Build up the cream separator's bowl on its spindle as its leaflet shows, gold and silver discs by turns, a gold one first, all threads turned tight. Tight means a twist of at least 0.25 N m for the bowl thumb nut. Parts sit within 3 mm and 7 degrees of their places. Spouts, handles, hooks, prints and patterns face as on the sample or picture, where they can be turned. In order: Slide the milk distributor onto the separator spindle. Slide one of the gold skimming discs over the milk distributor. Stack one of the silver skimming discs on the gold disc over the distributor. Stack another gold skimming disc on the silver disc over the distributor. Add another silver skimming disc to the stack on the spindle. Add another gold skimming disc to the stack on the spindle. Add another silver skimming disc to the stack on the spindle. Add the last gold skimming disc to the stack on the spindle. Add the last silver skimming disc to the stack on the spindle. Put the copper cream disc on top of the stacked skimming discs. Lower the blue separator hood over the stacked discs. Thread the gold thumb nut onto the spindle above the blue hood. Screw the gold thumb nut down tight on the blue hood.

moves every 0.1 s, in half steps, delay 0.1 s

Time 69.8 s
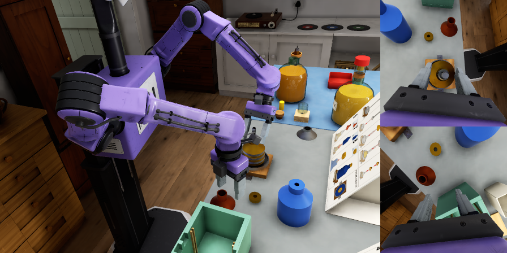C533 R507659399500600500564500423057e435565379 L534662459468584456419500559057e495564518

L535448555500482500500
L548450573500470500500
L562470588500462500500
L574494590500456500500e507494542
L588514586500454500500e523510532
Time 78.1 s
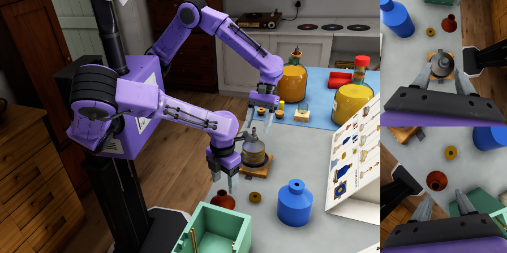C533 R503669415500600500564500423057e443565385 L541654469471587461418499557056e492561521

R491536519 L566472613525490482500
R496522511 L565474615525490484500
R497512506 L561474616527488484500
L558476620527488484500
L554478621527488484500
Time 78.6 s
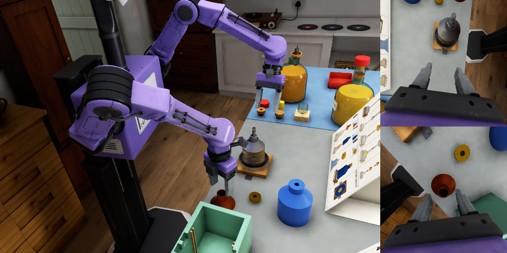C533 R502675418500600500564500423057e447566386 L554649491484595474414499551056e490558522

L552482623527490486500
L550490622527490486500
L548498620527490486500e509508495
L541508605522490488500
L528514582518492491500
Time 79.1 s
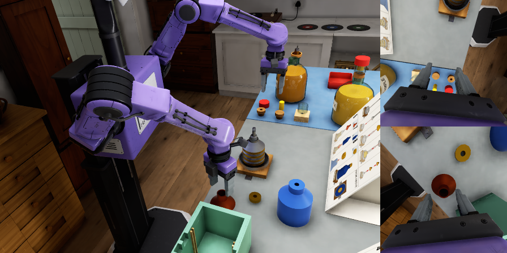C533 R502675418500600500564500424057e447566386 L566646519497600493410500543056e491559524

L518512550511496494500
L508508524507498497500
hold
hold
hold
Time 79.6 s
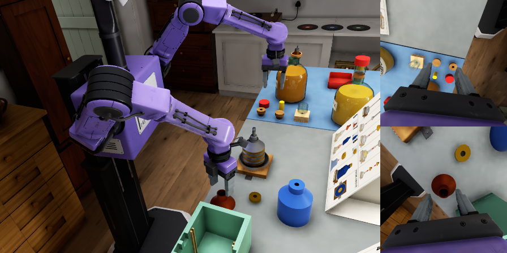C533 R502675418500600500564500423057e447566386 L569647527500600500408500540056e492560523

R500516500 L498500500
R500530500
R500542498
R500544498
R500536500
